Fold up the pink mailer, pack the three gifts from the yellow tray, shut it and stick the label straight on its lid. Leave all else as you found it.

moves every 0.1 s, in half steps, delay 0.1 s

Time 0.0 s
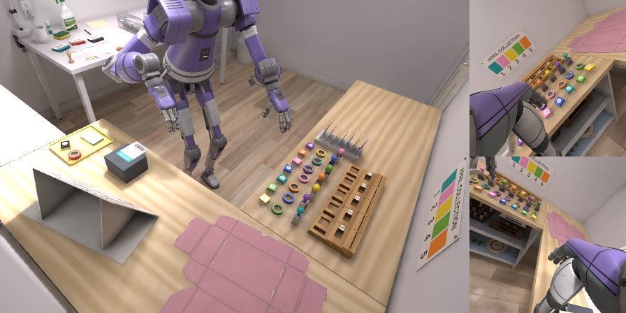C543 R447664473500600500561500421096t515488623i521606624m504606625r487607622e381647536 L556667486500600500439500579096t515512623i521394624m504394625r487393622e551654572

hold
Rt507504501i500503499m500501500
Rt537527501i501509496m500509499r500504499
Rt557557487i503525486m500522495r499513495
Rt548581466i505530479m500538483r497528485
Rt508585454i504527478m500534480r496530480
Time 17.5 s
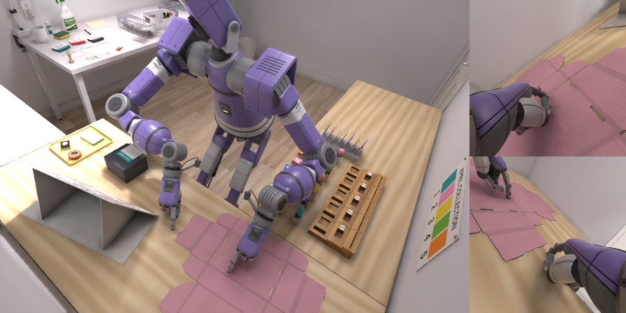C543 R462707393499600495490495401000t533578594i529610621m505541564r490538559e406652468 L524706354497600495550505586000t533422594i528391622m506460564r490462558e591663430

R508474477 L514476477
R516452454 L530456451
R526460433 L543464430i500500499
R531480416e545482435 L552480417i500499499
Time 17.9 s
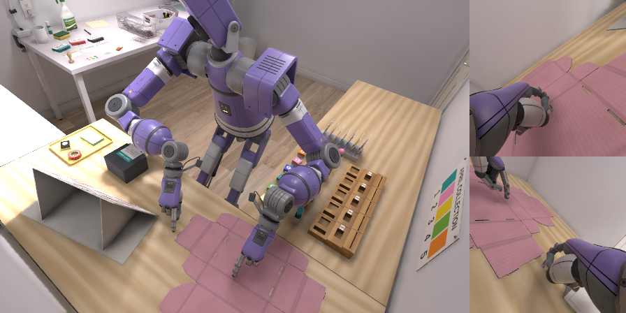C543 R466700384499600495490495401000t533578594i529610621m505541564r490538559e410649460 L530700345498600495550505586000t533422594i529391622m506460564r490462558e593657423

R532492412e553482437 L554492416
R532496412e560486441 L552496414i500499500e491480458
R532500412e564488445 L552500414
R532506415e570488448 L552506414
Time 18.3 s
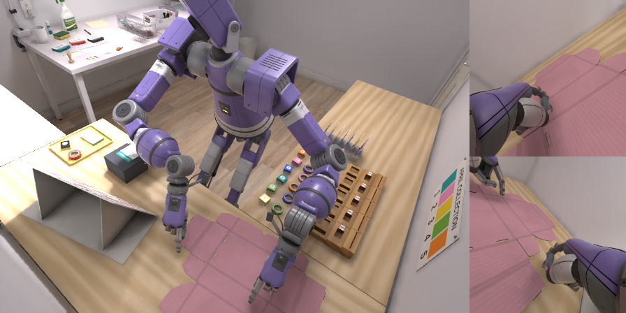C543 R472699367499600495490495401000t533578594i529610621m505541564r490538559e420646450 L540699328497600496550505586000t533422594i529390621m506460564r490462558e593653416

R527522426e569494461 L545524427
R521538440e567502473 L537540441
R512536467 L519536469
R504524490 L505522491
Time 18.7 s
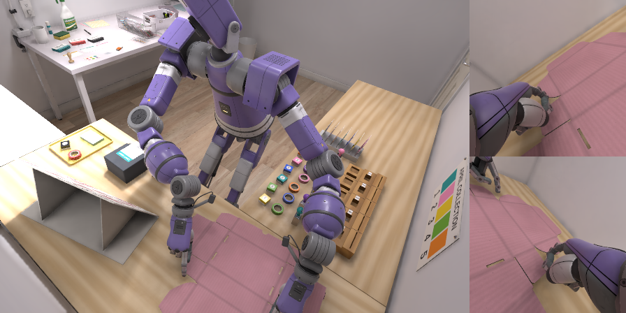C543 R478704352499600496490496401000t533578594i529610621m505541564r490538559e435645440 L549705314497600496550505586000t533422594i529390621m506460564r490462558e587652406

R500518500 L499516504
R501516501 L499516504
R501510501 L500510500
L501508501500500500500
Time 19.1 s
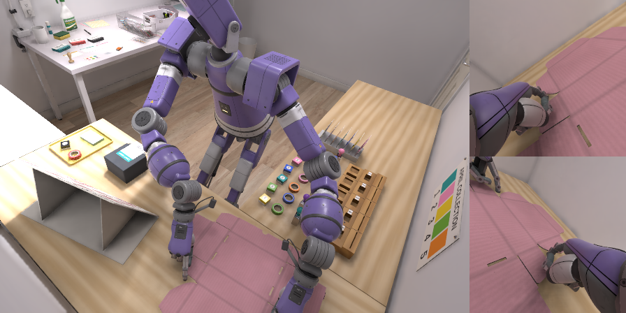C543 R478708352499600494490494401000t533578594i529610621m505541564r490538559e438646440 L549708313497600495550506586000t533422594i529390621m506460564r490462558e585653406

hold
hold
R510504498i500499501 L495504509
R518502498 L488504516i500502501
